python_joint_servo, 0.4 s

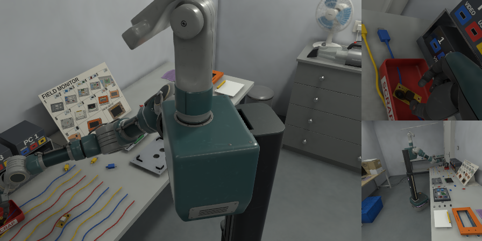R joints 41 32 -39 58 37 -42 15, 699 -285 846, 8 1 -100, 100 -1 8, 14, tips 15 26 124, 15 67 125, 6 43 74, -10 40 65, -22 39 59. Torso joints 802. Base. Camera 158 502 1715, -12 -82 -57, -99 16 -2
arm.servo_j([0.709, 0.565, -0.679, 1.010, 0.654, -0.730, 0.266])
arm.gripper.move(0.014)
arm.move_thumb(0.015, 0.026, 0.124)
arm.move_index(0.015, 0.067, 0.125)
arm.move_middle(0.006, 0.043, 0.074)
arm.move_ring(-0.010, 0.040, 0.065)
arm.move_little(-0.022, 0.039, 0.059)
torso.move(0.802)
base.move(0.000, 0.000, 0.000)

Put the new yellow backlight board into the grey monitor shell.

arm.servo_j([0.612, 0.682, -0.620, 1.386, 0.516, -0.987, 0.550])
arm.gripper.move(0.015)
arm.move_index(0.015, 0.068, 0.125)
arm.move_ring(-0.010, 0.040, 0.066)
arm.move_little(-0.021, 0.039, 0.059)
